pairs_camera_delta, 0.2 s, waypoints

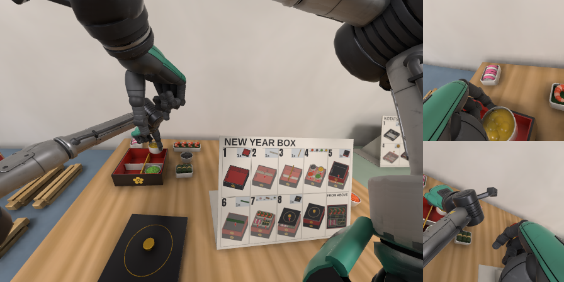R -111 -41 287, -8 86 51, 24 -48 84, 41, tips 15 8 124, 15 85 126, 6 44 74, -10 40 66, -21 39 60. L -233 14 580, 4 73 68, 78 40 -48, 35, tips 15 -11 124, 15 -78 126, 6 -45 63, -10 -43 56, -22 -42 50. Base. Head -31 21. Camera 437, 10 -86 -51

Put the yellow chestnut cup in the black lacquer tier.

R: position x=+0 y=+0 z=+0 rotation rx=-0.4 ry=+0.7 rz=+0.1 grip=+1 thumb thumb_x=+0 thumb_y=+0 thumb_z=+0 index index_x=+0 index_y=+0 index_z=+0 middle middle_x=+0 middle_y=+0 middle_z=+0 ring ring_x=+0 ring_y=+0 ring_z=+0 little little_x=+1 little_y=+0 little_z=-1 | L: position x=+0 y=-1 z=+0 rotation rx=+0.2 ry=+0.8 rz=+0.5 grip=-14 thumb thumb_x=+1 thumb_y=-12 thumb_z=-1 index index_x=+1 index_y=+12 index_z=-1 middle middle_x=+0 middle_y=+0 middle_z=+0 ring ring_x=+0 ring_y=+0 ring_z=+0 little little_x=+0 little_y=+0 little_z=+0 | base forward=+1 left=+1 turn_left=+0.0 | head pan=+1.0 tilt=+0.0
